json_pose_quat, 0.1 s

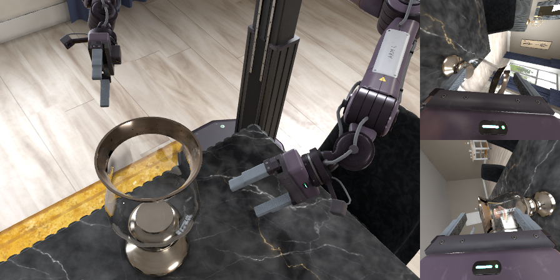R 637 175 390, 50 83 -26, -13 -22 -97, 110. L 554 607 402, 78 -38 -50, 45 -22 86, 110. Camera 919 916 1108, -42 -50 -76, -80 60 5
{"right": {"position": [0.637, 0.175, 0.390], "rotation": [0.586, -0.764, 0.214, -0.164], "gripper": 0.110}, "left": {"position": [0.554, 0.607, 0.402], "rotation": [0.422, 0.736, 0.459, 0.263], "gripper": 0.110}}

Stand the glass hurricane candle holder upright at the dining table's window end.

{"done": true}
